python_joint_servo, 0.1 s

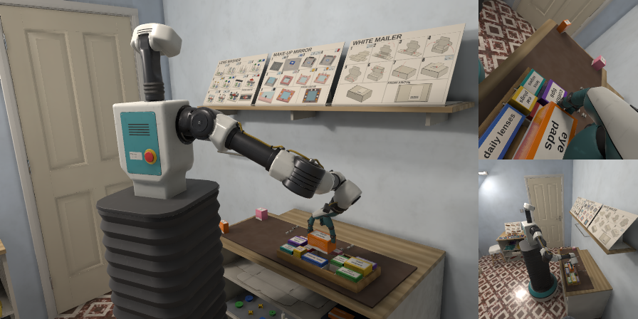R joints -14 65 88 105 -62 -84, 323 -465 125, 7 1 -100, 40 91 4, 89, tips 15 -4 124, 24 101 125, 6 100 125, -10 42 56, -22 42 51. Torso joints 460. Base. Camera -891 -733 699, 88 44 -21, 43 -90 -6
arm.servo_j([-0.246, 1.127, 1.539, 1.825, -1.079, -1.468])
arm.gripper.move(0.089)
arm.move_thumb(0.015, -0.004, 0.124)
arm.move_index(0.024, 0.101, 0.125)
arm.move_middle(0.006, 0.100, 0.125)
arm.move_ring(-0.010, 0.042, 0.056)
arm.move_little(-0.022, 0.042, 0.051)
torso.move(0.460)
base.move(0.000, 0.000, 0.000)

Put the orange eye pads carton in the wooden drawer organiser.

arm.servo_j([-0.244, 1.122, 1.512, 1.836, -1.096, -1.505])
arm.gripper.move(0.074)
arm.move_thumb(0.015, 0.007, 0.125)
arm.move_index(0.024, 0.098, 0.126)
arm.move_middle(0.006, 0.093, 0.125)
arm.move_little(-0.021, 0.041, 0.052)
